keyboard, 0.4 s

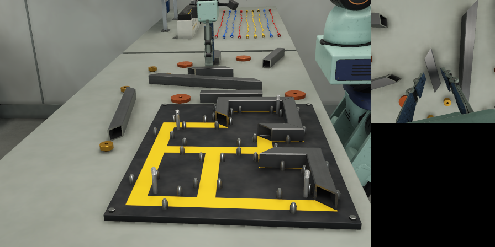R 63 336 1420, 0 100 0, -13 0 -99, 50. Base. Camera 1251, -2 37 93, 100 5 0

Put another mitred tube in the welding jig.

> f22 s1
